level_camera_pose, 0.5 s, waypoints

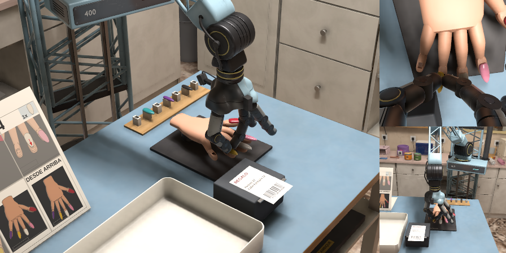R 80 853 1221, 2 100 2, 77 -3 63, 0, tips 0 -13 175, 30 100 173, 0 8 177, -30 107 171. Camera 1751, -1 55 83, 100 2 0
R520713555502600502577497563000t500500500i500500500m500500500r500500500

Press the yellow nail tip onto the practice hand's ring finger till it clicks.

R521714556503600502577497564000t500503499i500501500m500499500r500504497
